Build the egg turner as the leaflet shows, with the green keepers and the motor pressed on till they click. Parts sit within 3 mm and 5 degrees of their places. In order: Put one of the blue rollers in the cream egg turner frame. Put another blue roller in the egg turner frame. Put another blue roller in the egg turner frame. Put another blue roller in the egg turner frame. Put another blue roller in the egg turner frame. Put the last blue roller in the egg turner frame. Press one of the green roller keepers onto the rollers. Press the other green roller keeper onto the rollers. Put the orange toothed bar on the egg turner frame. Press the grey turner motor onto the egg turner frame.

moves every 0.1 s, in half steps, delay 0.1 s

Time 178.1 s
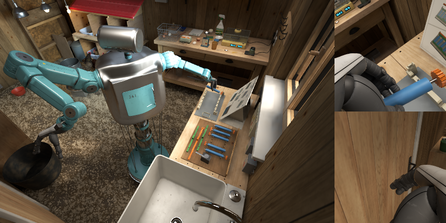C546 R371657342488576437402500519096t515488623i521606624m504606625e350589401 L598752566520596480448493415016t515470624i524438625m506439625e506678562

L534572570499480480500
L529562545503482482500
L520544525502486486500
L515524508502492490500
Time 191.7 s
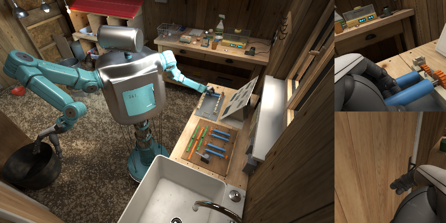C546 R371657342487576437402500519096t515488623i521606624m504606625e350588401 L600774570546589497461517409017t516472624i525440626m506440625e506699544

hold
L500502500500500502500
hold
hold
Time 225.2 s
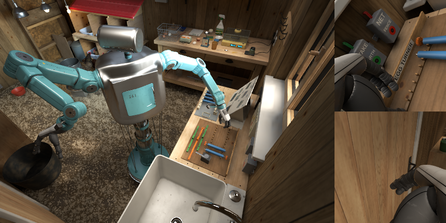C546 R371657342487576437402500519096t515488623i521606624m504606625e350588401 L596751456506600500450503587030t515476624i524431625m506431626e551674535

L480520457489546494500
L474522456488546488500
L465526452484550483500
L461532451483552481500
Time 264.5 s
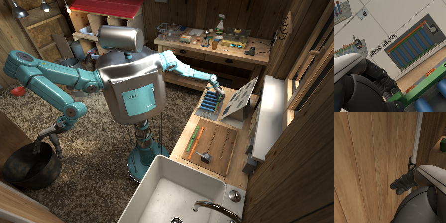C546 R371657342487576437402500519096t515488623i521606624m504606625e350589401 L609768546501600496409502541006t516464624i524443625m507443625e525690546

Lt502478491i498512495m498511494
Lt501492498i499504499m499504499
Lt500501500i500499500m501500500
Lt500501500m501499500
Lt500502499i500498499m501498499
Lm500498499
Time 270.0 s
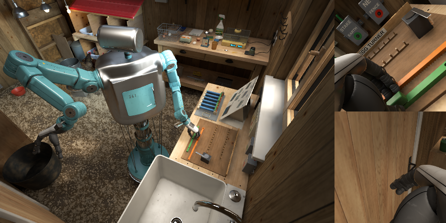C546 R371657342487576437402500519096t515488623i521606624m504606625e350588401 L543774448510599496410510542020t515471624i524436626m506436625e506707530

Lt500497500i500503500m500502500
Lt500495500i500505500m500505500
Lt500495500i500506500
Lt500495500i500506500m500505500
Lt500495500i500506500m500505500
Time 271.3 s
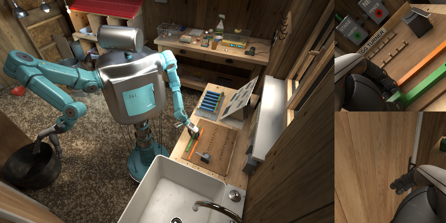C546 R371657342487576437402500519096t515488623i521606624m504606625e350588401 L543775448509599496410510542007t515464624i524443626m506442625e506707530

hold
L501480504
L502462514
L508454542501500496500e513474545
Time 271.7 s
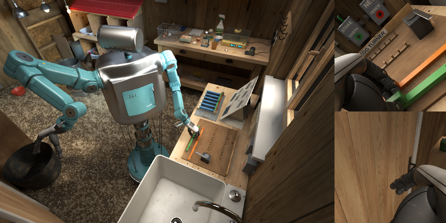C546 R371657342487576437402500519096t515488623i521606624m504606625e350588401 L543772448510599496410510542007t515465624i524443625m506442625e506707530

L513454571503500494500e516458567
L518454594505500495500e517440584
L520456606505500497500
L521460611504502499500
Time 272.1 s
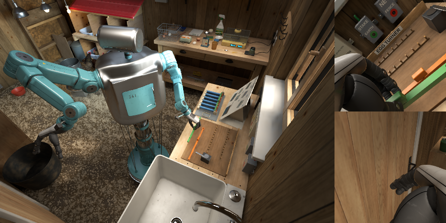C546 R371657342487576437402500519096t515488623i521606624m504606625e350589401 L546762464513599498410512542007t515465624i524443625m506442625e509698544

L521462613502504498500
L521464615502504500500
L520468608502504502500e484396564
L517476586e413450541
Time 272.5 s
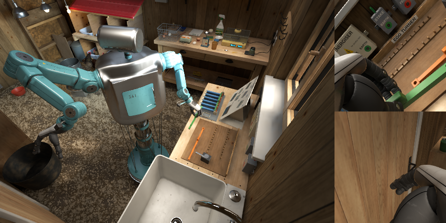C546 R371657342488576437402500519096t515488623i521606624m504606625e350589401 L550754488512599499411511545007t515465624i524443625m506442625e511677562

L513484563502502502500e366500516
L508486552e373516497
L509488548500502500500e401512489
L512490552500502500500e419508486
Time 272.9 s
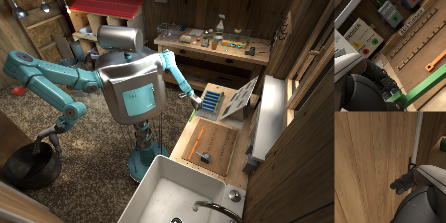C546 R371657342488576437402500519096t515488623i521606624m504606625e350589401 L552750502511599499412510546007t515465624i524443625m506442625e490671567

L518488569500502502500e426506482
L521484588499504504500e438502484
L525484603499504506500e459498490
L530490610497504506500e484498496
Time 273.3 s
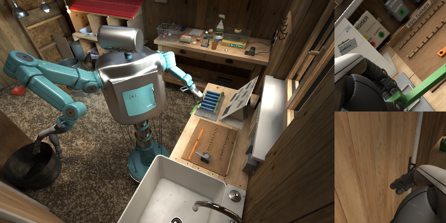C546 R371657342488576437402500519096t515488623i521606624m504606625e350589401 L556747518508600498413508548007t515465624i524443625m506442625e475672564

L537500613497502506500e506502501
L543510612497498504500e517524493
L547526604498496502500e527548482
L548542596498494502500e545550483
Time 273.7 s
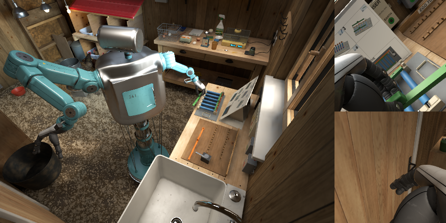C546 R371657342488576437402500519096t515488623i521606624m504606625e350589401 L564748542505600496412506547007t515465624i524443625m506442625e475673563

L550554581500490500500
L549560564502488498500
L538554544505490497500
L524538526505492497500
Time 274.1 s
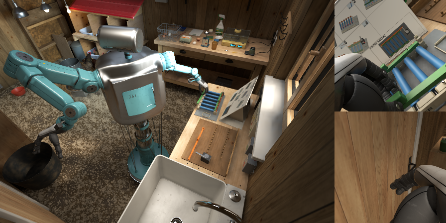C546 R371657342488576437402500519096t515488623i521606624m504606625e350589401 L574759558505600495409507541007t515465624i524443625m506442625e485683559

L512520512
L503508505
hold
hold
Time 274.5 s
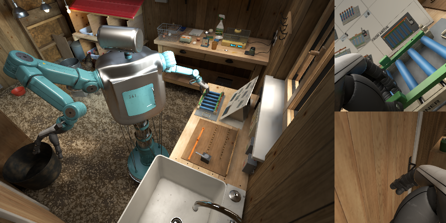C546 R371657342488576437402500519096t515488623i521606624m504606625e350589401 L576763561507600497408507539007t515465624i524443625m506442625e490687557

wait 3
L498500500
hold
hold
L500506500498498500500
L500510498498496500500
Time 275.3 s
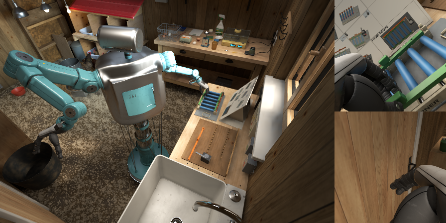C546 R371657342487576437402500519096t515488623i521606624m504606625e350589401 L576763561507600497408507539007t515465624i524443625m506442625e489687557

L500510498
L500506498
L500506500
L500508500
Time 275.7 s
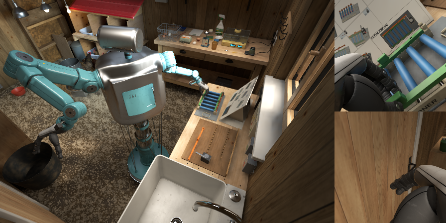C546 R371657342487576437402500519096t515488623i521606624m504606625e350589401 L576765560507600497408508537007t515465624i524443625m506442625e490688556

L500510500
L500510500
L500508500
hold
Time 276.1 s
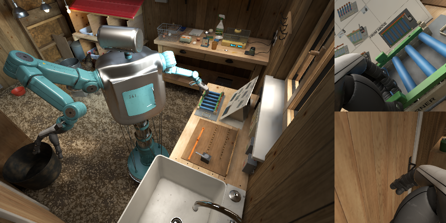C546 R371657342487576437402500519096t515488623i521606624m504606625e350589401 L576767560507600497408508537007t515465624i524443625m506442625e490689555

L500500500
hold
L500500500t504478491i498511495m499510495
L500506500t505472487i497514494m499513493
L500512500t505471487i497515494
L500516500t505471487m500514493
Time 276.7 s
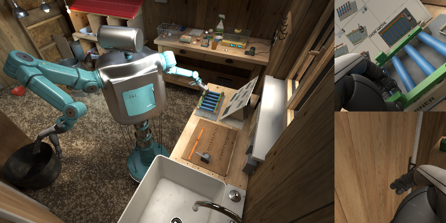C546 R371657342488576437402500519096t515488623i521606624m504606625e350589401 L576768560507600497408508537006t515464624i524444625m505443624e491689555

L500522500
L498526500500500502500
L498528500t503471487m499513494
hold
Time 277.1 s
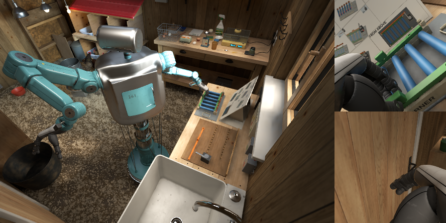C546 R370657342488576437402500519096t515488623i521606624m504606625e350588401 L576768561508600497408508537005t515464624i524444625m507443624e491690555

hold
hold
L498518498
L498510498
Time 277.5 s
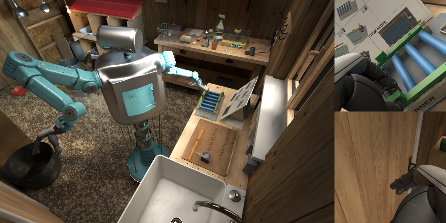C546 R370657342488577437402500519096t515488623i521606624m504606625e350589401 L576768561508600496408508537005t515464624i525444625m508443624e492690554

L498504498
L498500498
L498496498
L498494498
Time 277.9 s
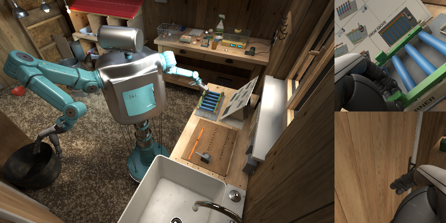C546 R371657342487576437402500519096t515488623i521606624m504606625e350589401 L576768561507600497407507537006t515464624i525443625m508443625e491690555

hold
L500494498
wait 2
Lt501485495i498508497m498507497
Lt500499500i500500501m500501500
Lt500501500i500499500m500499500
Lt500501500i500498500m501498500
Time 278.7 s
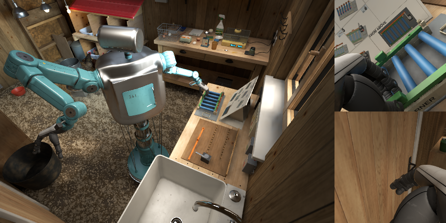C546 R371657342487576437402500519096t515488623i521606624m504606625e350589401 L576768561507600497407507537008t515465624i525443626m508442625e491689555

Lt500501499i500498499m500498499
Lt500502499i500497499m500497499
Lt500505500i500494500m500495500
Li499495500m499496500
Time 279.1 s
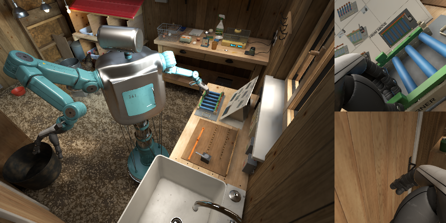C546 R371657342487576437402500519096t515488623i521606624m504606625e350589401 L576767560507600496408508537012t515467624i525441625m508440625e491689555

Lt500502500
Lm499499500
hold
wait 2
L498480498500502500500t500501501i500499500m499499501
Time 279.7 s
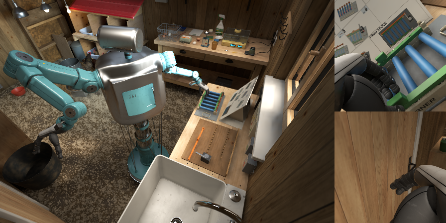C546 R371657342487576437402500519096t515488623i521606624m504606625e350589401 L576767560507600496408508537020t515471624i524436625m507436625e491689555

L495460491502506498500
L490454470507520493500t500501500
L484460447510536489500
L480470430512546488500
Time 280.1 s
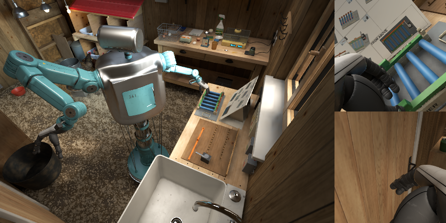C546 R371657342487576437402500519096t515488623i521606624m504606625e350589401 L575761558509600498410508543022t515472625i524435625m506435626e487686558

L479480424514552488500
L480490422514554490500
L479496424513554492500
L482502422513554494500
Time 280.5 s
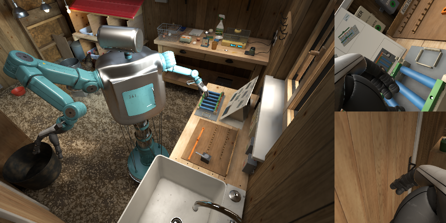C546 R371657342487576437402500519096t515488623i521606624m504606625e350589401 L571756542518598504433509573022t515472624i524435625m506435626e483684558

L481504424513554496500
L483508427510554498500
L483510427510556498500e530514492
L485510429510556498500e534518489
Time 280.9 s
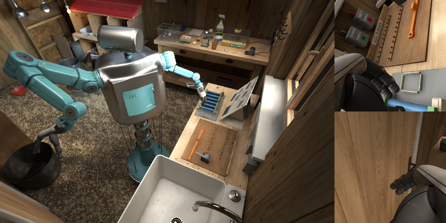C546 R371657342487576437402500519096t515488623i521606624m504606625e350589401 L568756526523597505467503594022t515472624i524435625m506435626e487684559

L484512431510554500500
L484514433510554500500
L486514435510556500500
L486514435510556502500
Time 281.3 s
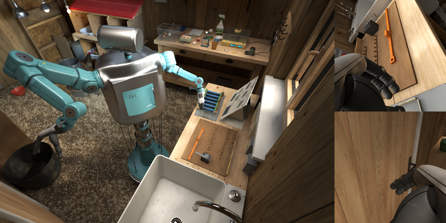C546 R371657342487576437402500519096t515488623i521606624m504606625e350588401 L565759511526596503507495600022t515472624i524435625m506435626e495686558

L485514437508554503500
L485512437508554503500
L485510437508556501500
L485510437508556501500
